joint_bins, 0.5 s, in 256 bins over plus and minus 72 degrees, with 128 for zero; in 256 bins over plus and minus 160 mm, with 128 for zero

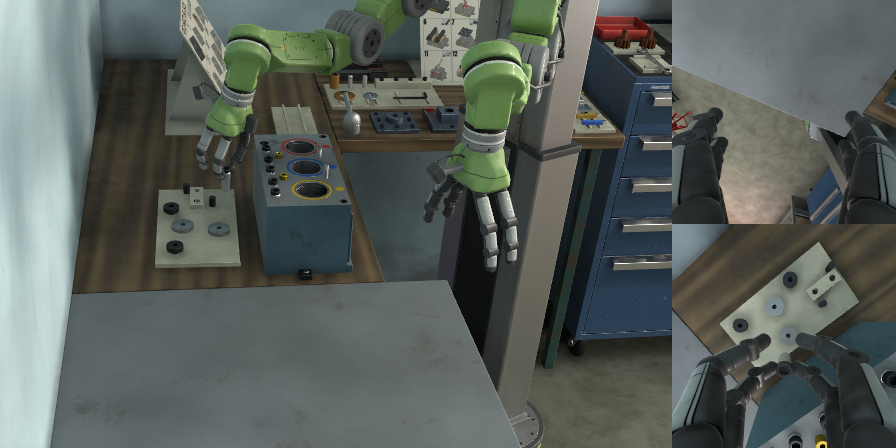R joints -19 -2 58 51 120 128 -60, 547 -98 164, 13 -21 -97, -87 -50 -1, 26, tips 18 -21 147, 18 20 146, -18 15 148, -18 -15 148. L joints 40 -8 92 32 67 -155 116, 417 480 291, 0 0 -100, 0 -100 0, 126, tips 18 74 147, 18 -74 147, -18 -74 147, -18 74 147. Torso joints 847. Base. Camera 1255 1392 1017, -47 -72 -51, -85 52 6

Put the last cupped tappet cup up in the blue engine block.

138 82 165 151 113 150 101 52 128 128 128 128 128 128 128 128 128 128 128 128 128 128 128 128 128 128 128 255 128 128 128 128 128 128 128 128 128 128 128 128 128 128 128 128
